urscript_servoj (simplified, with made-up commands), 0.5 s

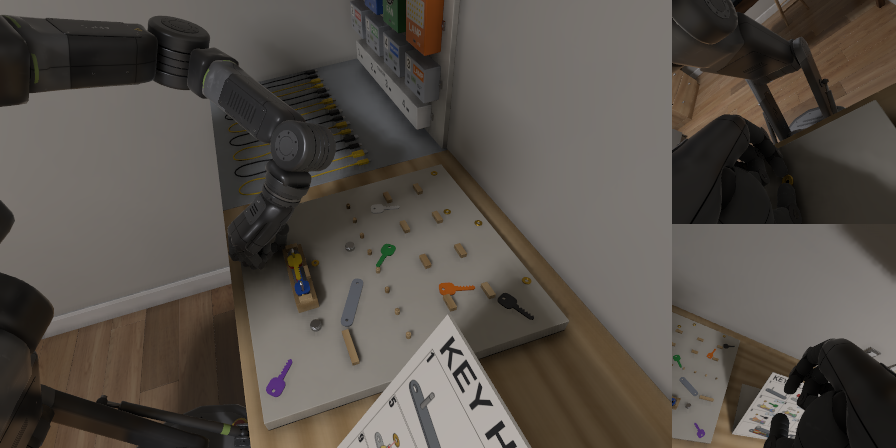R joints 134 7 -68 92 -82 113 -93, 298 46 563, 0 0 -100, 100 0 0, 11, tips 18 29 106, 17 65 108, 6 44 74, -10 40 66, -21 39 60. L joints 54 54 -78 101 101 -90 -111, 292 243 21, 0 0 -100, 90 43 0, 1, tips 18 -34 107, 19 -57 108, 7 -44 69, -10 -40 61, -21 -40 55. Torso joints 377. Base. Camera 472 -204 533, -8 71 -70, 99 -1 -12
right: servoj([2.3438, 0.1277, -1.1784, 1.5973, -1.4228, 1.9747, -1.6179])
right: rq_move(226)
right: set_thumb([0.018, 0.029, 0.106])
right: set_index([0.017, 0.065, 0.108])
right: set_middle([0.006, 0.044, 0.074])
right: set_ring([-0.010, 0.040, 0.066])
right: set_little([-0.021, 0.039, 0.060])
left: servoj([0.9466, 0.9454, -1.3556, 1.7712, 1.7660, -1.5694, -1.9365])
left: rq_move(252)
left: set_thumb([0.018, -0.034, 0.107])
left: set_index([0.019, -0.057, 0.108])
left: set_middle([0.007, -0.044, 0.069])
left: set_ring([-0.010, -0.040, 0.061])
left: set_little([-0.021, -0.040, 0.055])
set_torso([0.377])
set_base([0.000, 0.000, 0.0000])

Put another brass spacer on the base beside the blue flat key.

right: servoj([2.3433, 0.1290, -1.1783, 1.5981, -1.4229, 1.9746, -1.6182])
right: rq_move(225)
right: set_thumb([0.018, 0.028, 0.106])
right: set_middle([0.006, 0.044, 0.075])
right: set_ring([-0.010, 0.041, 0.066])
right: set_little([-0.020, 0.039, 0.060])
left: servoj([1.0007, 0.9273, -1.3023, 1.7907, 1.8348, -1.5785, -1.7802])
left: rq_move(254)
left: set_thumb([0.018, -0.040, 0.104])
left: set_index([0.020, -0.051, 0.105])
left: set_middle([0.007, -0.044, 0.064])
left: set_ring([-0.010, -0.041, 0.057])
left: set_little([-0.021, -0.041, 0.052])
set_base([0.000, 0.000, -0.0001])
